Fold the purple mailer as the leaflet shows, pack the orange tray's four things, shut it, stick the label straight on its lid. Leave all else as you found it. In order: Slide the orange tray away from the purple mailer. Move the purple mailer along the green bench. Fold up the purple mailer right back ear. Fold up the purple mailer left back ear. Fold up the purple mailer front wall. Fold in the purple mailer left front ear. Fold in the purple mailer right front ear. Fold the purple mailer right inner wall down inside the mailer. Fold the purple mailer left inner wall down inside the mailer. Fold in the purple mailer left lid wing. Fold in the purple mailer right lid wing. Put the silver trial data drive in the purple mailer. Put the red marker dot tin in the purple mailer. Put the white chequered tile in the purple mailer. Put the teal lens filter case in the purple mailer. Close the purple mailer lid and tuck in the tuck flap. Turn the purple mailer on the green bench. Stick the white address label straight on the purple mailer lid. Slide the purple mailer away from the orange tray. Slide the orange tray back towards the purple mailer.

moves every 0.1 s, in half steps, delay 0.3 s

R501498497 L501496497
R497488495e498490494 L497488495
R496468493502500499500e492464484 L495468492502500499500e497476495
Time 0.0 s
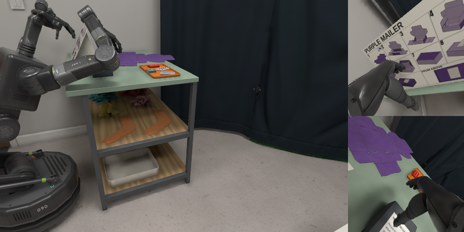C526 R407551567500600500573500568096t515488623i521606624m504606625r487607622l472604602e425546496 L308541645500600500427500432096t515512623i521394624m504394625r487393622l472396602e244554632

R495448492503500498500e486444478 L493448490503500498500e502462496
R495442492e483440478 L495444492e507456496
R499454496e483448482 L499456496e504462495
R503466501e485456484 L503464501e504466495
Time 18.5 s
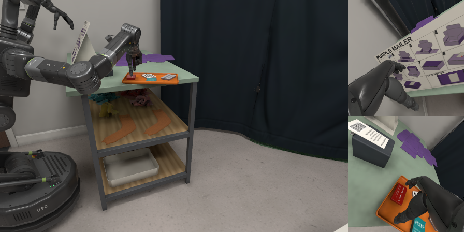C526 R447567524500600500492500600096t515492624i524604625m507604626r490541565l478540558e419553439 L308525645500600500427500432096t515512623i521394624m504394625r487393622l472396602e244539629

hold
R499498498
R499500498
R497508499499500496500
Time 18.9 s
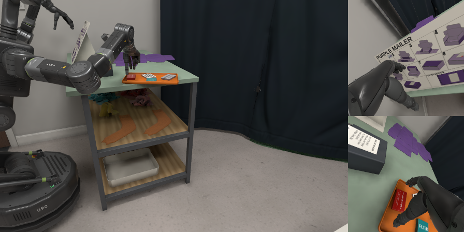C526 R444567528500600500506500600096t515488623i524605624m507607625r490540566l478539560e419553440 L308525645500600500427500432096t515512623i521394624m504394625r487393622l472396602e244539629

R496518501501500490500
R493524500498500487500
R493524500498498487500
R493524500500498488500
R493524500500500488500
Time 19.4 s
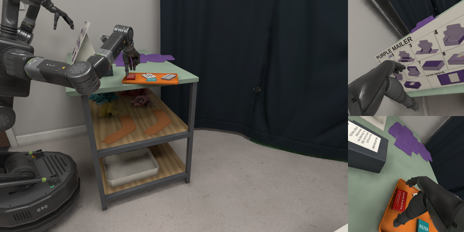C526 R443570528505600500506500600096t515488623i524605624m507607625r490540566l478539560e418554438 L308525645500600500427500432096t515512623i521394624m504394625r487393622l472396602e244539629

R484514498500500493500
R472502497501498497500
R461498488502494499500
R451498477500488500500
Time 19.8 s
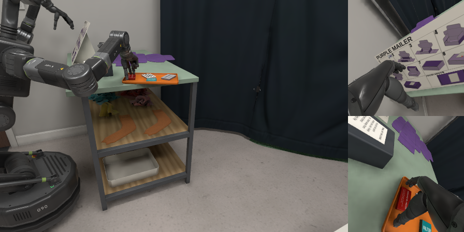C526 R443575529513599499505500600096t515488623i524605624m507607625r490540566l478539560e417555436 L308525645500600500427500432096t515512623i521394624m504394625r487393622l472396602e244539629

R447498470500484500500e481486464
R447498470500484500500i500500501
R447496470501484502500
R447498470499484503500i500499501
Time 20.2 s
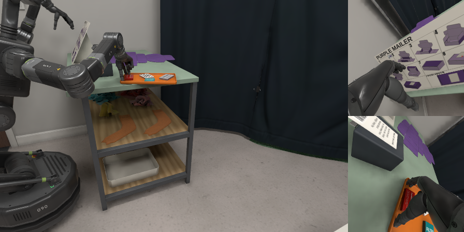C526 R435575526514599500500500600096t515488623i524606624m507607625r490540566l478539560e415554431 L308525645500600500427500432096t515512623i521394624m504394625r487393622l472396602e244539629

R447498470498484501500i500499500
R448498472500484500500
R448498472500486500500
R448500472500486500500i501502499
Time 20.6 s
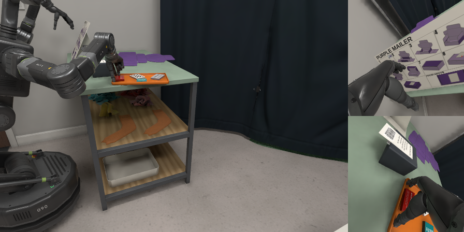C526 R424575520514599502489500599096t515488623i523606624m507607625r490540566l478539560e411551423 L308525645500600500427500432096t515512623i521394624m504394625r487393622l472396602e244539629

R446500473498486501500i502504498
R446498473499488503500i502506498
R446498473501488502500
R450500475500490500500i502507497
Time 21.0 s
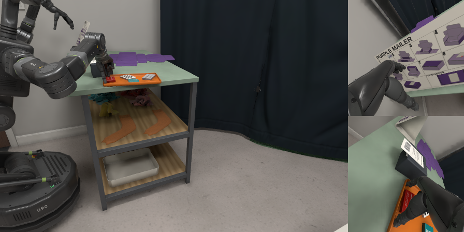C526 R413575514514599503478500598096t515488623i523601626m507607625r490540566l478539560e405549416 L308525645500600500427500432096t515512623i521394624m504394625r487393622l472396602e244539629

R468498485500494500500
hold
R499498498i500503499
hold
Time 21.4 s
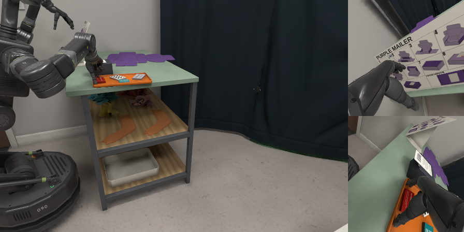C526 R402575509514599504470500595096t515488623i524605625m507607625r490540566l478539560e400546410 L308525645500600500427500432096t515512623i521394624m504394625r487393622l472396602e244539629

hold
Ri499500500 B499500500
B498501500
Ri500498501 B496501500
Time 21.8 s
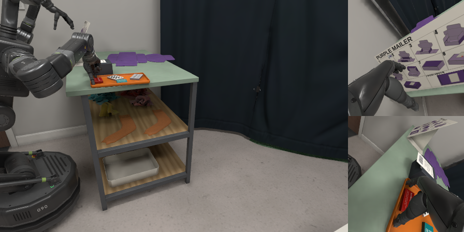C526 R401575509513599505469500595096t515488623i524607624m507607625r490540566l478539560e399546409 L308525645500600500427500432096t515512623i521394624m504394625r487393622l472396602e244539629

B495502500
B493502500
B492502500
B491503500
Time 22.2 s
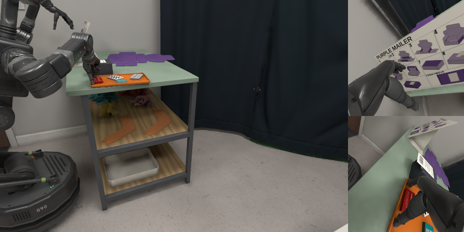C526 R400575508513599504469500595096t515488623i523607624m507607625r490540566l478539560e398546409 L308525645500600500427500432096t515512623i521394624m504394625r487393622l472396602e243539628

B491503500
B491503500
B490503500
B490503500
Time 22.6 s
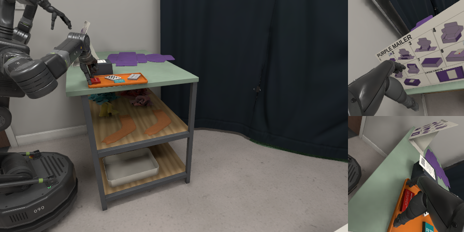C526 R397575506513599505469500595096t515488623i523606624m507607625r490540566l478539560e395546407 L304525643500600500427500432096t515512623i521394624m504394625r487393622l472396602e240539627

B491503500
B492503500
Rt501500500 B492503500
B493502500
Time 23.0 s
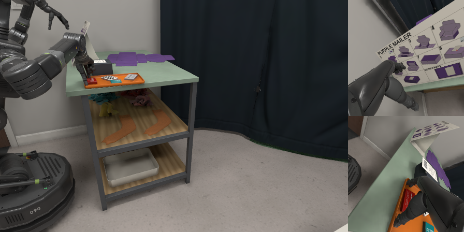C526 R393575505513599504469500595096t515488623i524606624m507607625r490540566l478539560e391546405 L300525642500600500427500432096t515512623i521394624m504394625r487393622l472396602e236539625

Ri501500500 B495501500
B496501500
hold
Rt501500500
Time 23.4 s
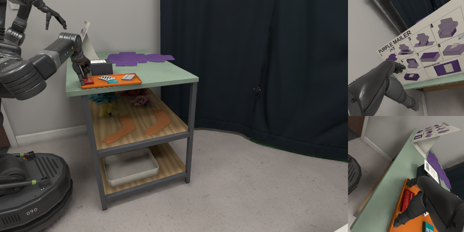C526 R390575503513599504469500595096t515488623i524606624m507607625r490540566l478539560e388546404 L297525640500600500427500432096t515512623i521394624m504394625r487393622l472396602e233539623

B499501500
B497501500
B496501500
L495496496500500500500 B495502500
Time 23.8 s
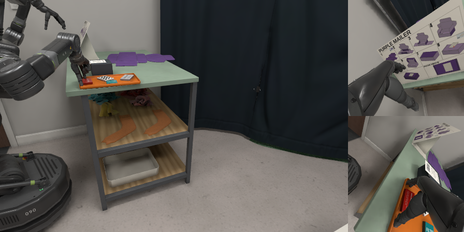C526 R389575503513599504469500595096t515488623i524606624m507607625r490540566l478539560e387546404 L296525640500600500427500432096t515512623i521394624m504394625r487393622l472396602e232539623

B493502500
Rt501500500 B492502500
L499498498 B491503500
Ri499500500 B490503500
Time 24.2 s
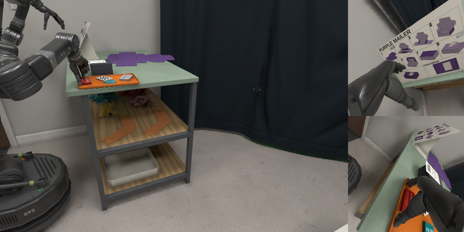C526 R387575502513599505469500595096t515488623i524606624m507607625r490540566l478539560e385546403 L295525639500600500427500432096t515512623i521394624m504394625r487393622l472396602e230539622

B490503500
B490503500
B491503500
B491503500
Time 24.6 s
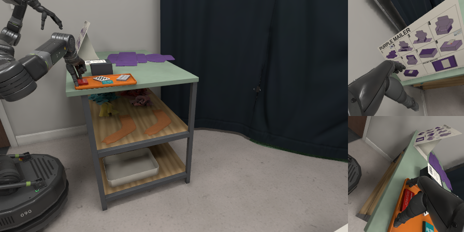C526 R384575500513599504469500595096t515488623i524606624m507607625r490540566l478539560e382546401 L291525637500600500427500432096t515512623i521394624m504394625r487393622l472396602e227539621

Rt502500499i501500500 B492503500
B492502500
Rt501499499 B494502500
Rt500498499 B495502500
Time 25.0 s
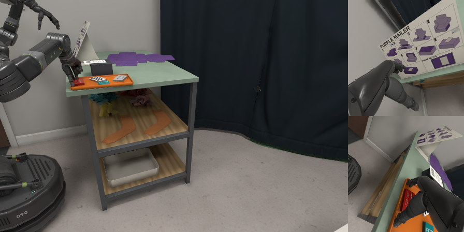C526 R380575498513599505469500595096t515488623i523606624m507607625r490540566l478539560e378546399 L287525635500600500427500432096t515512623i521394624m504394625r487393622l472396602e223539619

Rt500496498 B497501500
B498500500
B496501500
B487504500
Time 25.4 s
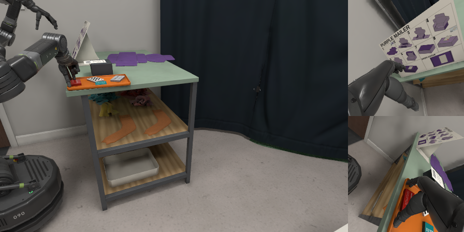C526 R377575497513599505469500595096t516487622i524606624m507607625r490540566l478539560e375546398 L284525634500600500427500432096t515512623i521394624m504394625r487393622l472396602e220539618

B478507500
Rt501500500 B478507500
B488504500
Rt500501501
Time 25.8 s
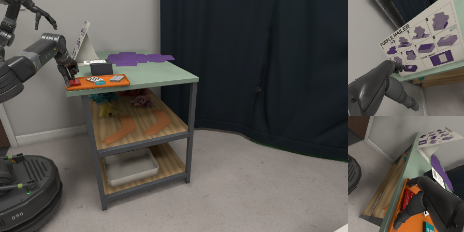C526 R376576496513599504469500595096t515484620i523606624m507607625r490540566l478539560e373546397 L283526633499600500427499432096t515512623i521394624m504394625r487393622l472396602e218539616

Rt500502503
Rt500503503
hold
hold
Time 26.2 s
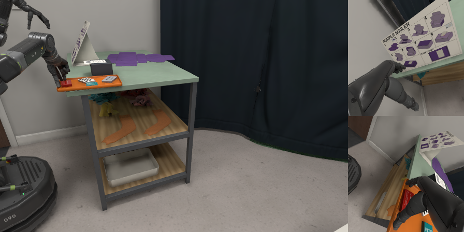C526 R368575493513599504469500595096t515485621i524606624m507607625r490540566l478539560e367546394 L276525630500600500427500432096t515512623i521394624m504394625r487393622l472396602e212539614

hold
hold
hold
R499498498 L499498498
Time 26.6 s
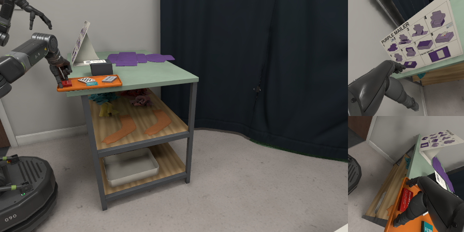C526 R369575493513599505469500595096t515488623i524606624m507607625r490540566l478539560e367546394 L276525630500600500427500432096t515512623i521394624m504394625r487393622l472396602e213539614

hold
hold
hold
hold
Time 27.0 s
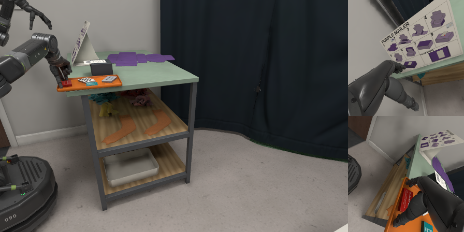C526 R369575493513599504469500595096t515487623i524606624m507607625r490540566l478539560e367546394 L277525630500600500427500432096t515512623i521394624m504394625r487393622l472396602e213539614

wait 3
R503468501 L518498455503504493500e484488494
R509438503 L540500412503508486500e473476489
R524410511502502499500 L555502394502510484500e486476493
R538400521503508501500 L565508402502510484500e514484503
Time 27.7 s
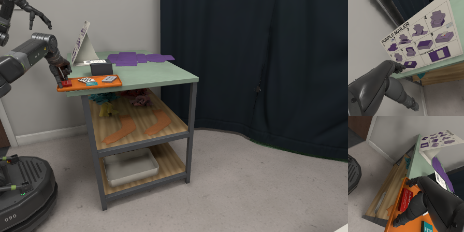C526 R369573494513599504469500595096t515487623i524606624m507607625r490540566l478539560e368546395 L278525627502600501426502432096t515512623i521394624m504394625r487393622l472396602e211538613

R540406546507524503500 L581512423502512484500
R536422572511540505500 L595516440502512484500
R525448596515550505500 L604514458501510483500
R515472610517552503500 L607518470501510483500
